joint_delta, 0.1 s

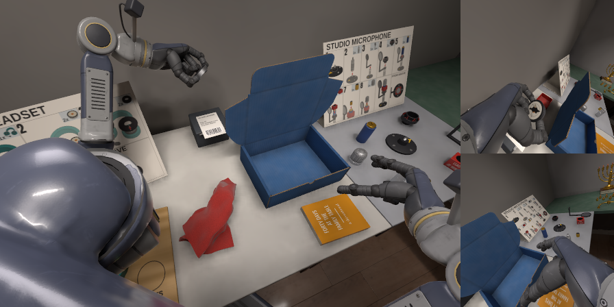R joints -55 26 47 134 6 -94 43, 440 -40 983, 28 77 -58, 94 -34 0, 96, tips 15 -12 123, 23 104 125, 6 106 126, -10 40 66, -21 40 59. L joints 76 56 -31 93 86 -92 31, 463 386 1042, 22 -76 -61, -96 -28 0, 20, tips 17 -23 106, 17 -72 107, 6 -45 63, -10 -43 56, -22 -42 51. Torso joints 485. Base. Camera 94 45 1341, 52 36 -77, 57 -82 0

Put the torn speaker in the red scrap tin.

R501500500499500500500500t500501500i500502499m500500500l499500500 L499500499500499501500485t501491497i501509497m500500500r500500500l500500500
